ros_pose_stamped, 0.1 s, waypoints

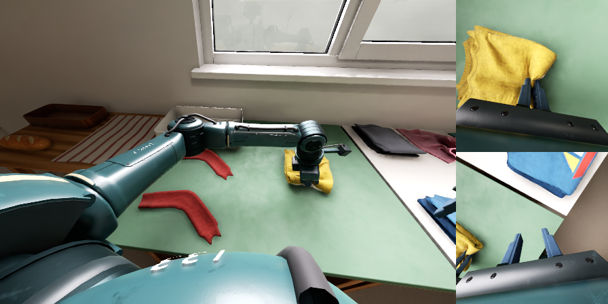R 409 -356 123, 8 -5 -100, -56 -83 0, 40. L 505 -100 19, 20 -29 -94, -98 -11 -17, 7. Base. Head 22 42. Camera 106 31 436, 69 28 -67, 38 -93 0
right_pose: {position: {x: 0.4092, y: -0.3563, z: 0.1231}, orientation: {x: 0.955, y: -0.294, z: 0.046, w: 0.013}}
right_gripper: {position: 0.0400}
left_pose: {position: {x: 0.5046, y: -0.1003, z: 0.0190}, orientation: {x: 0.723, y: -0.668, z: 0.172, w: 0.040}}
left_gripper: {position: 0.0070}
base: {forward: 0.0000, left: 0.0000, turn_left: 0.000}
head: {pan: 0.386, tilt: 0.732}

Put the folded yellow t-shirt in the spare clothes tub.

right_pose: {position: {x: 0.4102, y: -0.3554, z: 0.1228}, orientation: {x: 0.954, y: -0.296, z: 0.046, w: 0.014}}
left_pose: {position: {x: 0.5058, y: -0.0998, z: 0.0167}, orientation: {x: 0.725, y: -0.665, z: 0.172, w: 0.040}}
base: {forward: 0.0001, left: 0.0006, turn_left: 0.000}
head: {pan: 0.384, tilt: 0.732}
